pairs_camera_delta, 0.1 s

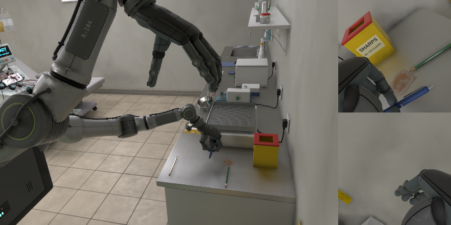R 28 -67 600, 7 92 40, 96 5 -28, 114, tips 18 -13 147, 25 124 148, 5 125 149, -15 125 145, -33 123 122. L 223 205 1474, 8 91 41, -97 -2 24, 0, tips 21 -44 127, 22 -65 129, 8 -53 75, -12 -51 67, -26 -50 61. Camera 1747, -7 -92 -40

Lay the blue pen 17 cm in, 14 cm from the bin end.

R: position x=+0 y=+0 z=+0 rotation rx=+0.0 ry=+0.1 rz=-0.1 | L: position x=-48 y=+18 z=-33 rotation rx=-0.5 ry=+0.0 rz=+0.4 thumb thumb_x=+1 thumb_y=-5 thumb_z=-3 index index_x=+1 index_y=+7 index_z=-4 middle middle_x=+0 middle_y=+0 middle_z=+0 ring ring_x=+0 ring_y=+0 ring_z=+0 little little_x=+1 little_y=+1 little_z=+1
